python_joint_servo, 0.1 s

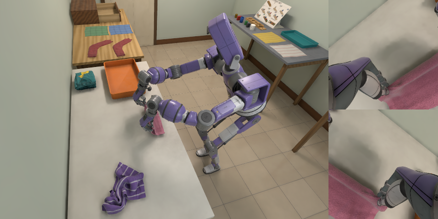R joints 95 16 -42 66 41 -98 28, 632 -127 70, -39 0 -92, 92 0 -39, 0, tips 13 34 126, 22 49 125, 8 50 125, -13 47 122. L joints 108 19 -70 63 62 -87 41, 632 85 69, -39 0 -92, -92 0 39, 0, tips 15 -36 125, 21 -50 126, 2 -48 125, -12 -47 122. Torso joints 345. Base. Camera 820 857 1034, -23 -66 -71, -96 28 5
right.servo_j([1.664, 0.286, -0.735, 1.146, 0.707, -1.716, 0.494])
right.gripper.move(0.000)
right.move_thumb(0.013, 0.034, 0.126)
right.move_index(0.022, 0.049, 0.125)
right.move_middle(0.008, 0.050, 0.125)
right.move_ring(-0.013, 0.047, 0.122)
left.servo_j([1.883, 0.328, -1.219, 1.106, 1.079, -1.517, 0.709])
left.gripper.move(0.000)
left.move_thumb(0.015, -0.036, 0.125)
left.move_index(0.021, -0.050, 0.126)
left.move_middle(0.002, -0.048, 0.125)
left.move_ring(-0.012, -0.047, 0.122)
torso.move(0.345)
base.move(0.000, 0.000, 0.000)

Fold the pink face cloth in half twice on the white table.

right.servo_j([1.695, 0.246, -0.743, 1.015, 0.714, -1.691, 0.446])
right.move_thumb(0.020, 0.075, 0.107)
right.move_index(0.018, 0.027, 0.114)
right.move_middle(0.005, 0.039, 0.119)
right.move_ring(-0.013, 0.048, 0.122)
left.servo_j([1.892, 0.268, -1.217, 0.961, 1.102, -1.513, 0.632])
left.move_thumb(0.019, -0.072, 0.107)
left.move_index(0.018, -0.028, 0.115)
left.move_middle(0.004, -0.039, 0.120)
